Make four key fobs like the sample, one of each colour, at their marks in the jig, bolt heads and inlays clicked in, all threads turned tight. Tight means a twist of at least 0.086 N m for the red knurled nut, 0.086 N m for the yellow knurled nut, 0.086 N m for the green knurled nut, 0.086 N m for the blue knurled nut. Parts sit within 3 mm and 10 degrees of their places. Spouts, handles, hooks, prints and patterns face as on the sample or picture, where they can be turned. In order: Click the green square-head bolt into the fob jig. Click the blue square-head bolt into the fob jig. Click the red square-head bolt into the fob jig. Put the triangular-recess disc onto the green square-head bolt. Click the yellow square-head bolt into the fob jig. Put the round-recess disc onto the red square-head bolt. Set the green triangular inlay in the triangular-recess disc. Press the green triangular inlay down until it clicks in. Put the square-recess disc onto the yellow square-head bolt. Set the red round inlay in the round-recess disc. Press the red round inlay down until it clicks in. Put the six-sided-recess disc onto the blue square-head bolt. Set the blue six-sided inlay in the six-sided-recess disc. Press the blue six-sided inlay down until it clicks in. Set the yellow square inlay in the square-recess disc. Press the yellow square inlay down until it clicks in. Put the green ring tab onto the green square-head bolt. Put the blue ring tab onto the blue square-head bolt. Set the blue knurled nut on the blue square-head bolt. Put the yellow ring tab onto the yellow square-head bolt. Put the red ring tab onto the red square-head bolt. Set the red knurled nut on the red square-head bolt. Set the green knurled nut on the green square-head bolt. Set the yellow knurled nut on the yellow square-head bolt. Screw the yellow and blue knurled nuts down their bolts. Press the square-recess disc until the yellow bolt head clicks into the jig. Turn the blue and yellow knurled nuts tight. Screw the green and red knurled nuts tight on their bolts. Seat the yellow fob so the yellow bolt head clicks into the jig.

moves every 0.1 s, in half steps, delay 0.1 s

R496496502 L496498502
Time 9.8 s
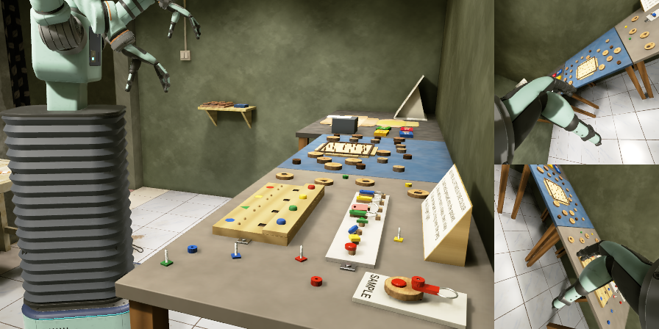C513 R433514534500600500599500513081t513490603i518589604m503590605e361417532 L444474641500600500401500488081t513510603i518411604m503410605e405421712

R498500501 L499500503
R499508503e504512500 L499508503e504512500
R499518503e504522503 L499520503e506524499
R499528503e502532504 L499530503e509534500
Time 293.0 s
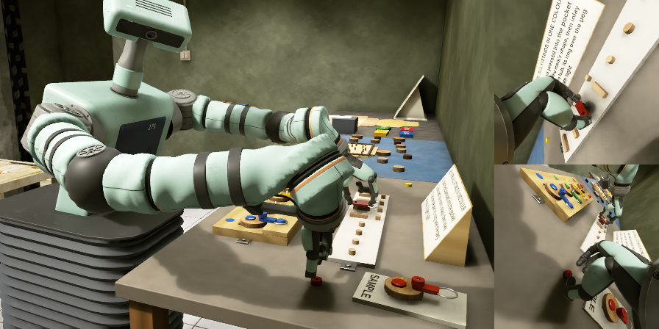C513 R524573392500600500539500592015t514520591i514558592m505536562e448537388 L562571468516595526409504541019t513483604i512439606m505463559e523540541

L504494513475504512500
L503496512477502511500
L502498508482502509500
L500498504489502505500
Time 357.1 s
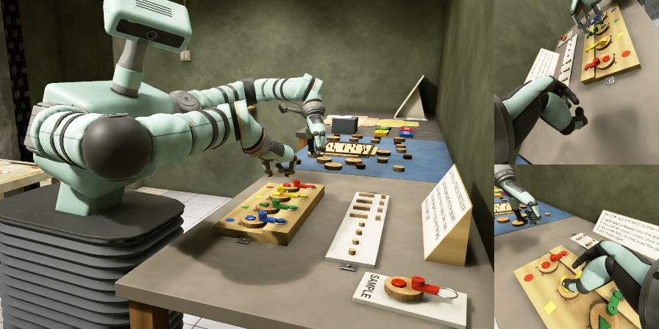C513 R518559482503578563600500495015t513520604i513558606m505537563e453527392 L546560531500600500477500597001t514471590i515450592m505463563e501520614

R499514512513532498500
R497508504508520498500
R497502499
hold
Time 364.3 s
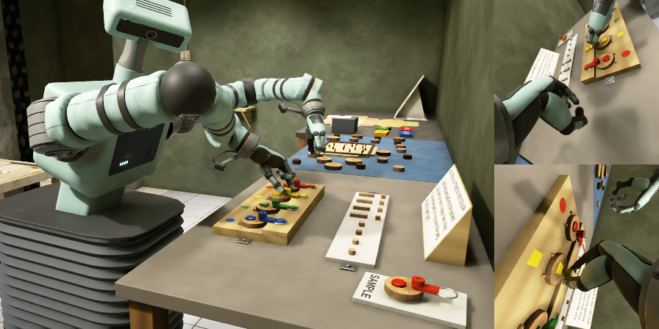C513 R523568481544570444579500562007t513524605i513550606m505537559e474509422 L546560531500600500477500597001t514471590i515450592m505463563e501520614

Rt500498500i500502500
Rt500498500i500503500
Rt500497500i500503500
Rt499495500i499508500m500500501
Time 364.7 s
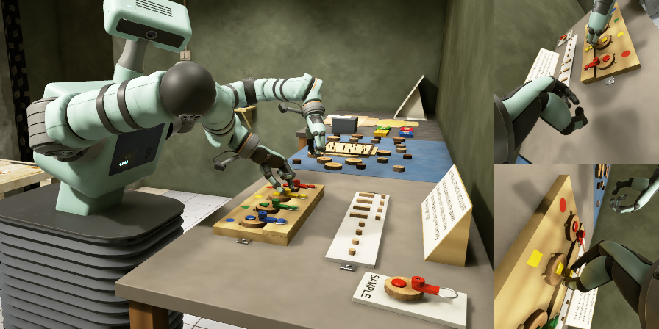C513 R523568481544570444579500562010t514521605i513552606m505537559e474509422 L546560531500600500477500597001t514471590i515450592m505463563e501520614

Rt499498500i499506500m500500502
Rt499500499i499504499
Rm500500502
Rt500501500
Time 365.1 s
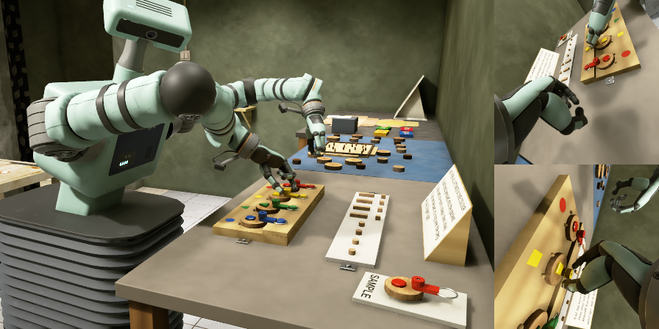C513 R523568481544570444579500562015t513520604i513558605m505537562e474509422 L546560531500600500477500597001t514471590i515450592m505463563e501520614

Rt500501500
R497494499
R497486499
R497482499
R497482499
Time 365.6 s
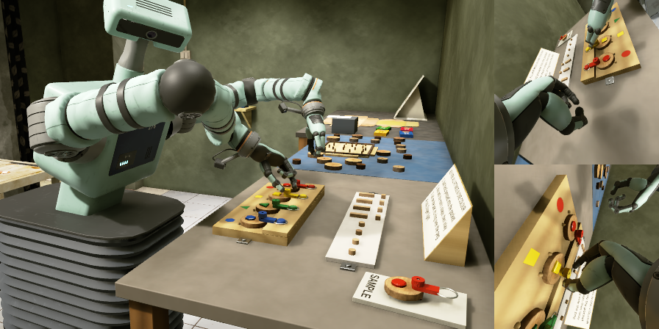C513 R523566481544570444579500562015t513520604i513558605m505537562e473508422 L546560531500600500477500597001t514471590i515450592m505463563e501520614

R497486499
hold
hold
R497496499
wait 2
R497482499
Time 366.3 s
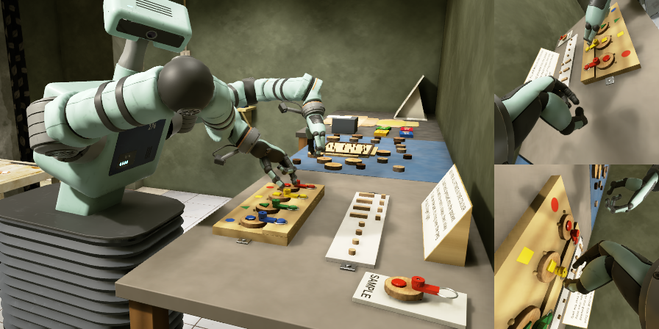C513 R523564481544570444579500562015t513520604i513558605m505537562e473507422 L546560531500600500477500597001t514471590i515450592m505463563e501520614

R497470499
R497478499
hold
R498496501
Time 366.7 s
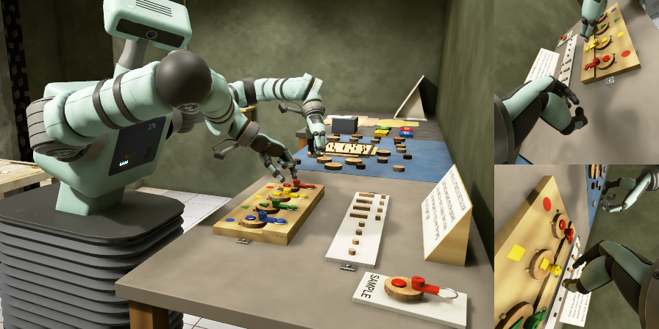C513 R522561481544570444579500562015t513520604i513558605m505537562e472505422 L546560531500600500477500597001t514471590i515450592m505463563e501520614

hold
hold
hold
B496500500
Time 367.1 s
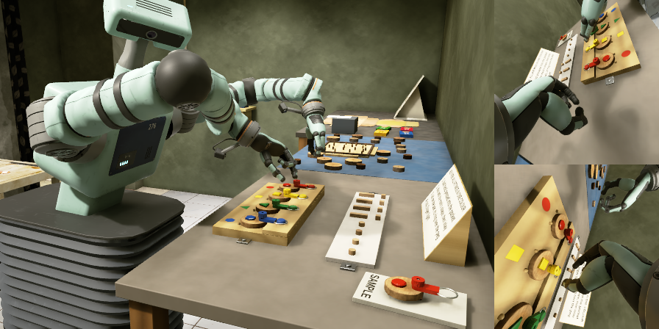C513 R523561481544570444579500562015t513520604i513558605m505537562e472504422 L546560531500600500477500597001t514471590i515450592m505463563e501520614

B483501500
L494494501499502498500 B469501499
B460502499
L488490503499500498500 B462502500
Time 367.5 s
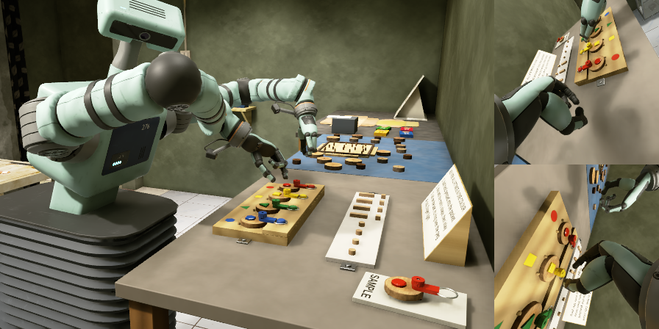C513 R515561485544570444579500562015t513520604i513558605m505537562e465504425 L538560534500600500478500598001t514471590i515450592m505463563e495520617

B472501500
hold
hold
hold
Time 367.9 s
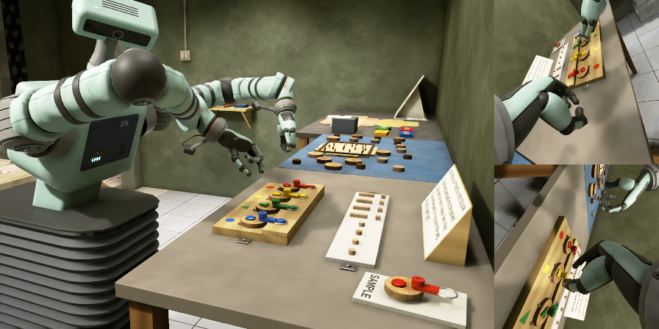C513 R504560489544570444579499562015t513520604i513558605m505537562e454505430 L528559539501600500478501597001t514471590i515450592m505463563e485520621

hold
hold
L488490503
hold
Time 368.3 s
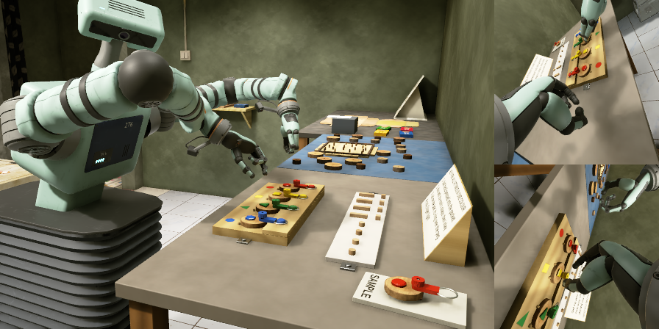C513 R505560489544570444579499562015t513520604i513558605m505537562e455504430 L529559539500600500478500597001t514471590i515450592m505463563e484520622

hold
hold
hold
hold
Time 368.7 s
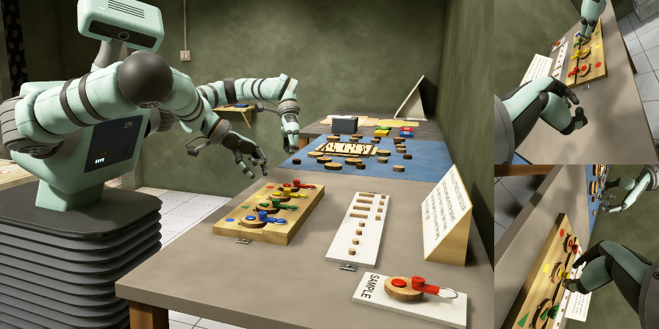C513 R506561489544570444579500562015t513520604i513558605m505537562e455505429 L529560538500600500478500597001t514471590i515450592m505463563e485520622

Rt500496501i501505501m500500505
Rt500487502i500516502m499504520
Rt500476500i505525500m498523537
Rt500474498i505522498m499548536
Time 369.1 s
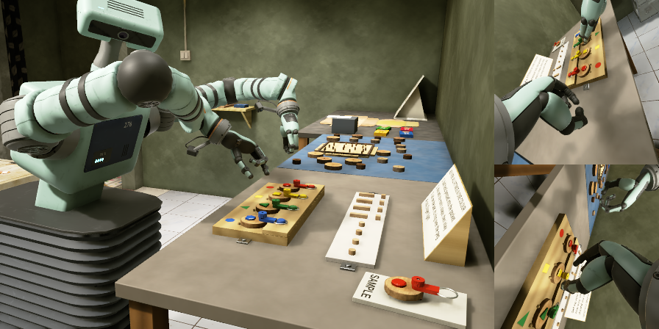C513 R506561489544570444579500562028t513512606i513569607m505537575e455504430 L529560538500600500478500597001t514471590i515450592m505463563e485520622

Rt500481497i505516497m500544523
Ri504508498m502530505
Rm502514500
hold
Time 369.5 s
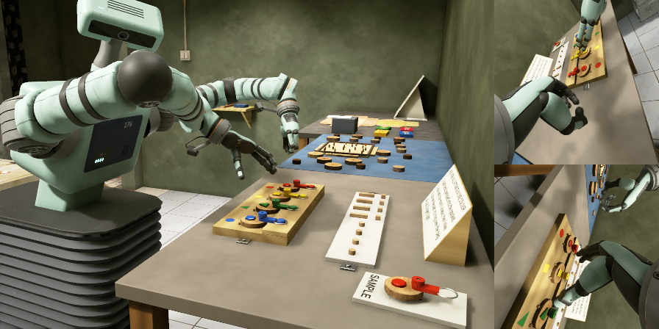C513 R506561489544570444579500562081t513490603i519589604m505585606e455504430 L529560538500600500478500597001t514471590i515450592m505463563e485520622

hold
hold
hold
R497484493503496501500t500508501i500492501m500496499
R497470484504490505500t500514501i500486501m500491499
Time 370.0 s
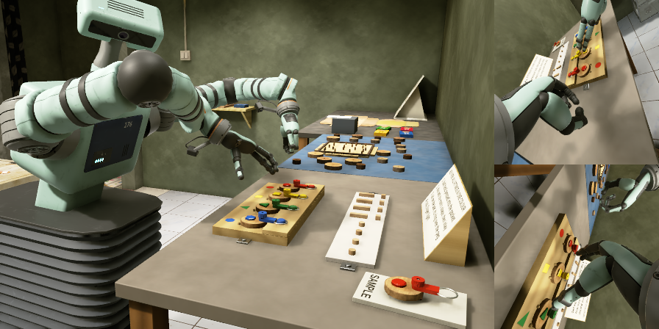C513 R506560489544571445579500562081t513490603i520589604m506589606e455505430 L529560538500600500478500597001t514471590i515450592m505463563e485520622

R497470466510478511500t500515501i500485501m500489500
R497476448514466515500t500512500i500487500m500487500
R497482435519460520500t500512500i500488500m500487500
R499488429518456523500t500513500i500488500m500488500
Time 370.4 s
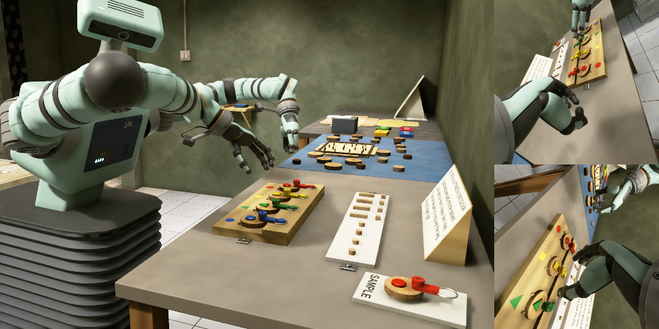C513 R505555479546581463562501579050t513508605i520569605m505573605e442507410 L529560538500600500478500597001t514471590i515450592m505463563e485520622

R501492428514454524500t500513500i500488500m500488500
R501494428512454525500t500511500i500488500m500488500
R503494428513456527500t500510500i500488500m500488500
R504494429511456528500t500510500m500488500
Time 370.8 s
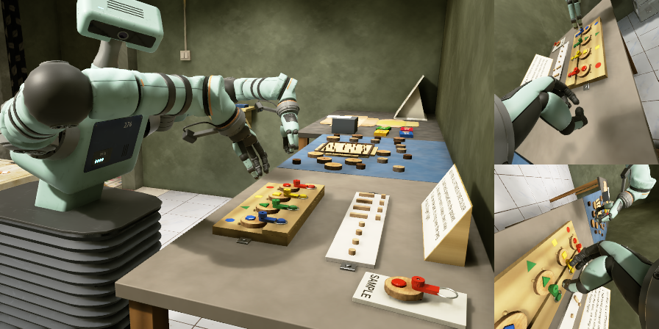C513 R506555466540590484536501593025t513521605i520556605m506560605e431509399 L529560538500600500478500597001t514471590i515450592m505463563e484520622

R503496432507452528500t500509500i500494500m500489500
R502500435502452528500t500504500m500495500
R501506437501452529500t500501499
R500512440499454530500t500506498i499496499m500497499e552530535
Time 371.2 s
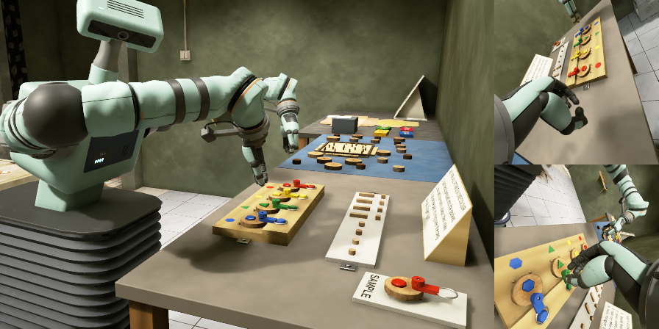C513 R506555451522597499501500600007t513529605i520549606m506549605e432516398 L529560538500600500478500597001t514471590i515450592m505463563e484520622

R501522451495458527500t500503499i500498499m500498499e558544541
R501528466493464521500t501507499i499497499m500497499e560566546
R500530482493472517500t501509497i499496498m499496498e549572545
R498526492494480512500t501510496i499495498m499495498e540558541
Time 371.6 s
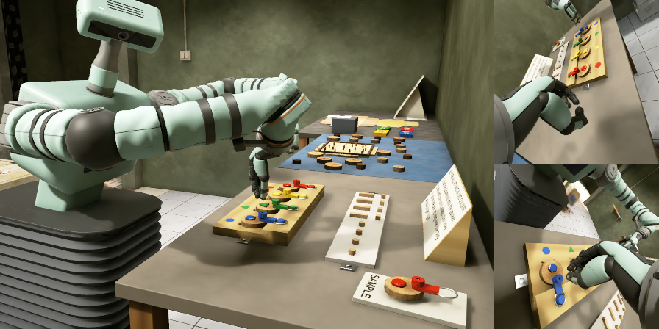C513 R506560442504600502472499596000t513535603i519545604m505547604e442526405 L529560538500600500478500597001t514471590i515450592m505463563e484520622

R496514500495490507500t499495501i501503501m500502501e525534528
hold
Rt500494502
R497498499 L497498499
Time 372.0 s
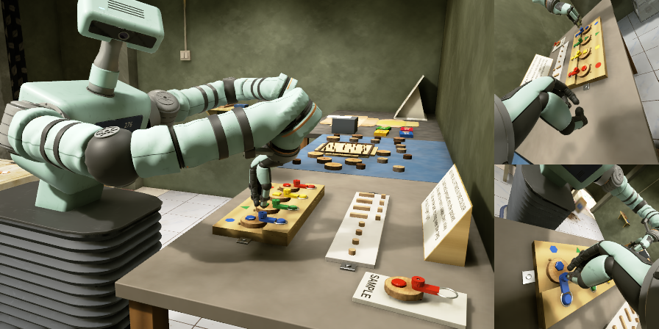C513 R506563441500600500466500594003t513532604i520547605m505547605e447534409 L529560538500600500478500597001t514471590i515450592m505463563e484520622

hold
hold
Lt500503504i499496505m500500503
Lt500514511i498484512m499497517
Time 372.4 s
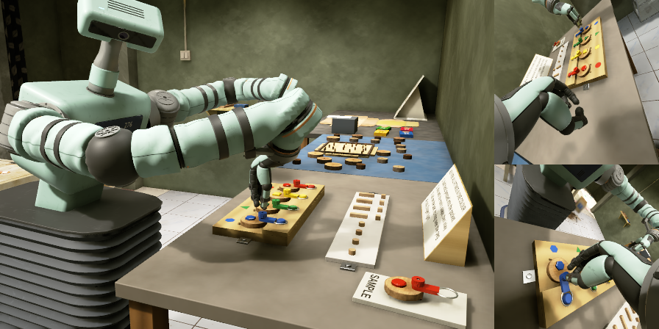C513 R506563441500600500466500594004t513531604i520548605m505548605e447534410 L529560538500600500478500597001t514471590i515450592m505464563e484520622

Lt501525514i500471513m498480535
Lt501532509i504470507m499453537
Lt499526503i503479501m501455524
Lt498516499i505489498m502466507
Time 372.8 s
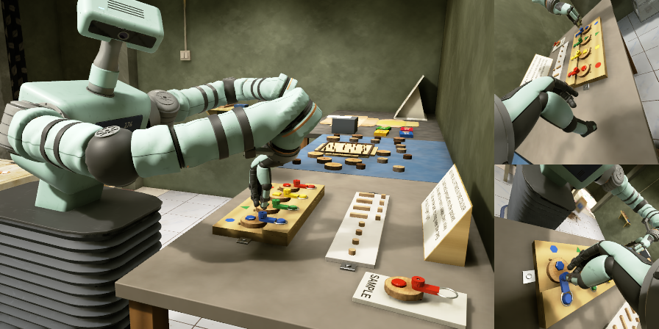C513 R506563441500600500466500594004t513531604i520548605m505548605e447533410 L529560538500600500478500597069t515503605i517416605m504426605e484520622

Li503495499m502484500
Lt499503499
hold
hold
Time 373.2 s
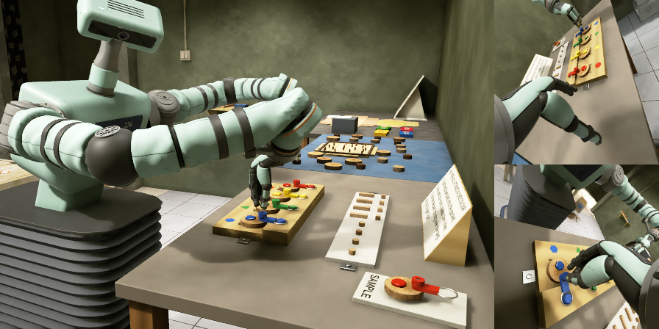C513 R506563441500600500466500594004t513531604i520548605m505548605e447533410 L529560538500600500478500597081t513510603i520412605m506411605e484520622

R496484500500504500500e504504505 L497482493500494500500t500493501i500503501m500503500
R494470496500508500500e501504502 L495470485500486500500t500487501i500509501m500509500
R490468485500520500500e486504489 L492470466500474500500t500485501i500512501m500513500
R485472474500534500500 L491476449500460500500t500487500i500511500m500512500
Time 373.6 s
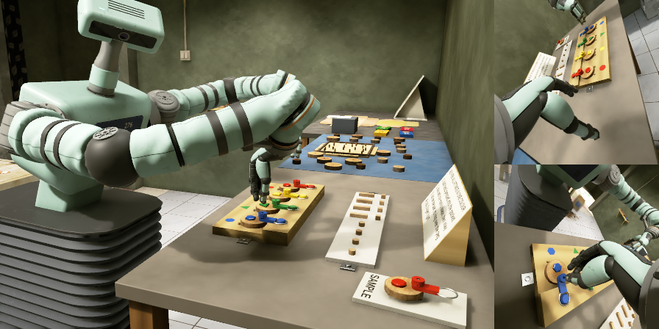C513 R506558440500600500474500597004t513531604i520548605m505548605e445534408 L529556535500600500467500594067t513499605i520420606m506419605e486519620

R479482461500542500500 L489486436500450500500t500488500i500510499m500512500
R476492456502544499500 L488492430500446500500t499486500i500510500m500512500
R477498458502542499500 L489494427499444498500t500485500i500511500m500512500
R481500465500536500500 L490494429499444498500t500488500i500512500m500512500
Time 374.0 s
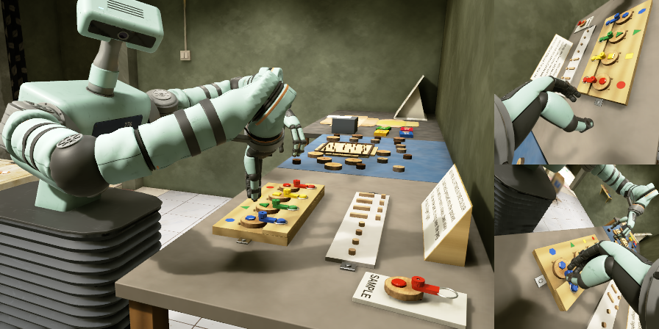C513 R501557431500600500506500600004t513531604i520548605m505548605e435536398 L527554520500600500433500574037t513483605i520433606m506433605e495519609

R486504476500526500500 L488496430500444500500t500490500i500512500m500512500
R491506486500518500500 L488496430500442500500t500490500i500512500m500512500
L489496432499442498500t500497500i500512500m500511500
R497498499500502500500 L489496432497444499500t500496500i500506500m500505500
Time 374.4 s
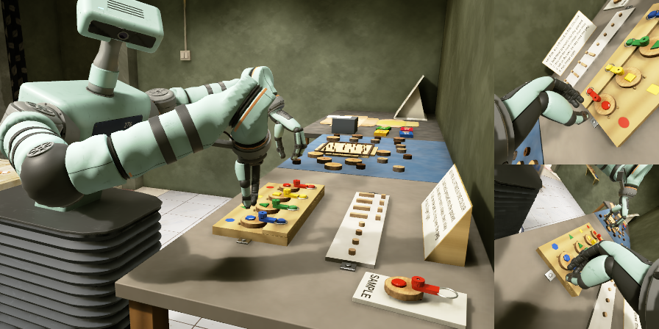C513 R500558427500600500520500598004t513531604i520548605m505548605e430537395 L525554506500600501410500544014t513473605i520446606m506446605e503517594

L489498432497444499500t500499500i500502500m500501500
L489500432499444498500t500494498i500502499m500502499
L489506432500444500500t500498500i500502500m500503500
L488514435500444500500t500496499i500503499m500502499
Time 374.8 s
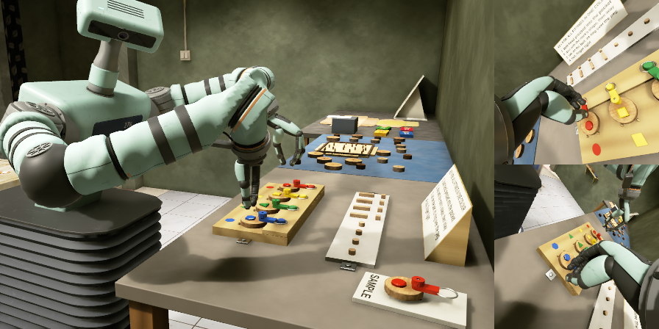C513 R500558427500600500521500598004t513531604i520548605m505548605e429537395 L523554491500600501400500503006t513469604i520451605m506450605e506510570

L491522449497450499500t501493498i499505499m499503499
L494528465497458499500t500501500i501500500m500501500
L496528482499468498500i501499501m500500501
L498522496499478498500
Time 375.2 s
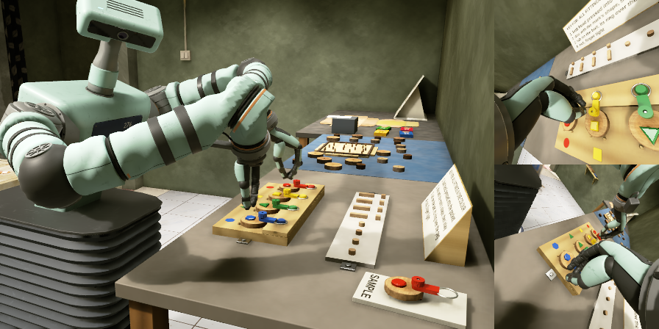C513 R500558427500600500520500598004t513531604i520548605m505548605e429537395 L522561480500600501406500466002t513467604i520453605m505453605e502505546

L499512503498488501500i500499500
hold
hold
hold
hold
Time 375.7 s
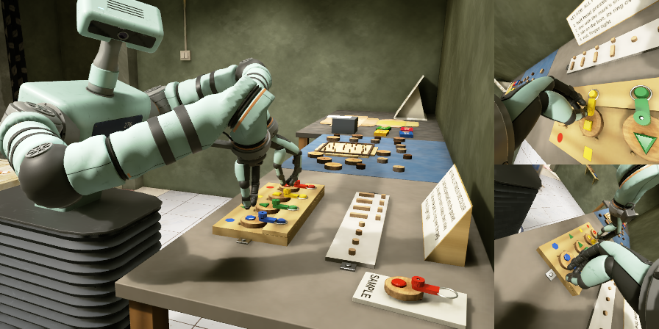C513 R500558427500600500520500598004t513531604i520548605m505548605e429537395 L522563480500600500408500461004t513469604i520452605m505452605e501505545

hold
R498496505
L498496505
hold
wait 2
